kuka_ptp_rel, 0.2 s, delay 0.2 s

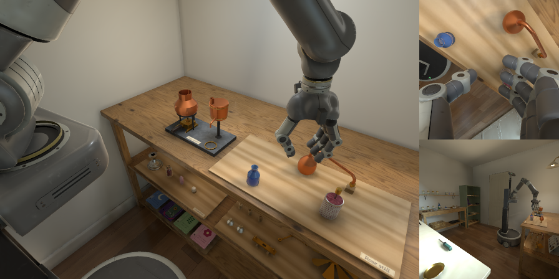R joints 41 39 -7 96 -8 47 0, 476 -437 183, 4 -7 -100, 48 -87 8, 40, tips 0 -33 176, 30 31 178, 0 30 178, -30 30 178. Torso joints 845. Camera -56 -449 572, 70 39 -60, 48 -87 -1

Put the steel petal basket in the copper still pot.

PTP_REL {A1 3.72, A2 3.27, A3 0.74, A4 -4.61, A5 -0.28, A6 0.92, A7 -5.20}
GRIP(40.1)
